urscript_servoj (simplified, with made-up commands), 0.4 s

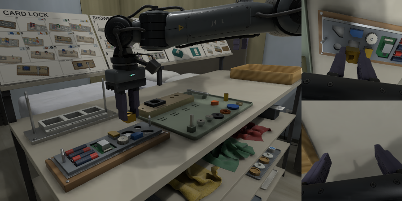R joints 76 60 -99 102 -71 -12 131, 429 -345 221, 0 0 -100, 0 100 0, 94. L joints 1 1 37 89 -1 -91 -37, 363 485 85, 0 -1 -100, 0 100 -1, 27. Torso joints 615. Base. Camera -41 778 271, 70 -65 -29, -69 -73 -3
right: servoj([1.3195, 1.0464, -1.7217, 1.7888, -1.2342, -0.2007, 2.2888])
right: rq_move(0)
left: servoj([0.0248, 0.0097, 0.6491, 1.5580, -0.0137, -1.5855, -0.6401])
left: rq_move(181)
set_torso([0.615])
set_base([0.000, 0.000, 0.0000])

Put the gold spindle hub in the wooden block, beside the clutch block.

right: servoj([1.3196, 1.0456, -1.7218, 1.7879, -1.2348, -0.2002, 2.2889])
left: servoj([0.0361, 0.0293, 0.6472, 1.4557, -0.0148, -1.5000, -0.6373])
left: rq_move(207)
set_base([0.000, 0.000, -0.0001])
